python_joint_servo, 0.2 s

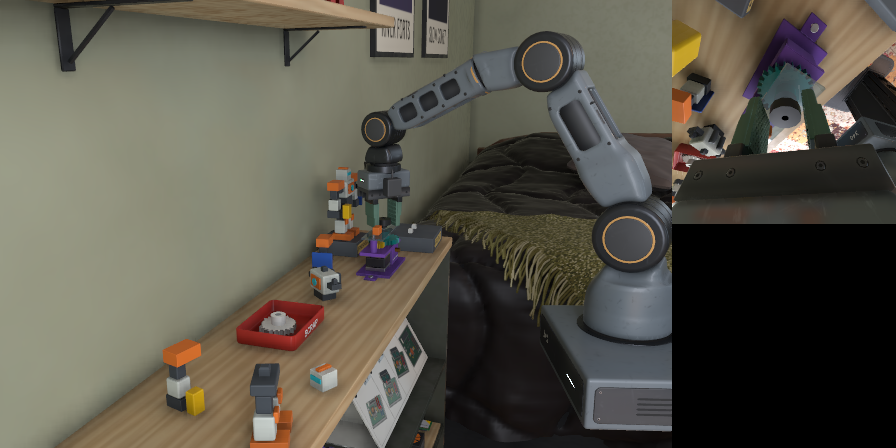R joints 28 22 94 0 63 33, 495 -245 99, 0 1 -100, -87 -49 -1, 37. Torso joints 428. Camera 461 1000 414, 10 -96 -25, -99 -10 -2
arm.servo_j([0.484, 0.377, 1.645, -0.008, 1.091, 0.576])
arm.gripper.move(0.037)
torso.move(0.428)

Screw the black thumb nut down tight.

arm.servo_j([0.484, 0.380, 1.642, -0.006, 1.097, 0.096])
